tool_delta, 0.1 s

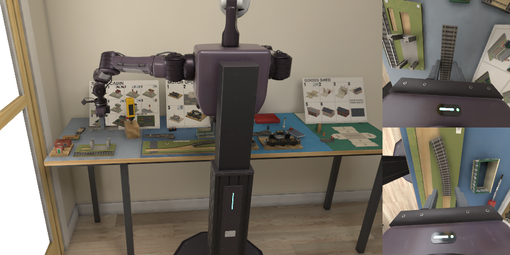R 133 706 1599, 0 100 0, -21 0 98, 42. L -481 709 1649, 0 100 0, -13 0 99, 29. Base. Camera 792, 1 40 92, 100 -1 0

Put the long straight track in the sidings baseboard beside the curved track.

R501501476500500500500 L499501474500500500471 B500500500
